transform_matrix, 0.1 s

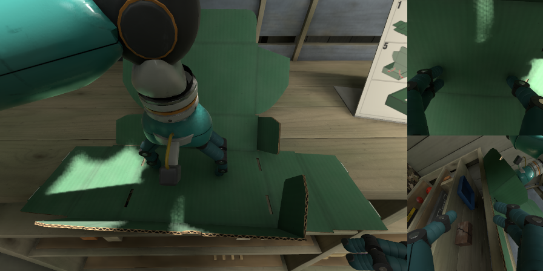R 230 -196 759, 41 89 -17, 36 1 93, 58, tips 0 -38 146, 12 37 147, -12 37 147. L 383 30 800, 20 -4 -98, 5 100 -2, 101, tips 0 60 146, 12 -58 147, -12 -58 146. Base. Head 0 42. Camera 191 0 1043, 74 0 -67, 0 -100 0
right matrix: -0.838 0.356 0.414 0.230 0.447 0.010 0.895 -0.196 0.315 0.934 -0.168 0.759; gripper: 0.058; thumb: 0.000 -0.038 0.146; index: 0.012 0.037 0.147; middle: -0.012 0.037 0.147
left matrix: -0.977 0.055 0.204 0.383 0.049 0.998 -0.036 0.030 -0.206 -0.025 -0.978 0.800; gripper: 0.101; thumb: 0.000 0.060 0.146; index: 0.012 -0.058 0.147; middle: -0.012 -0.058 0.146
base: 0.000 0.000 0.000
head: -0.001 0.734

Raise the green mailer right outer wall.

right matrix: -0.894 0.170 0.415 0.239 0.435 0.103 0.895 -0.197 0.109 0.980 -0.166 0.737; gripper: 0.050; thumb: 0.000 -0.032 0.145; index: 0.012 0.032 0.146; middle: -0.012 0.032 0.146
left matrix: -0.978 0.060 0.198 0.382 0.053 0.998 -0.039 0.031 -0.200 -0.028 -0.979 0.789; gripper: 0.086; thumb: 0.000 0.050 0.147; index: 0.012 -0.052 0.148
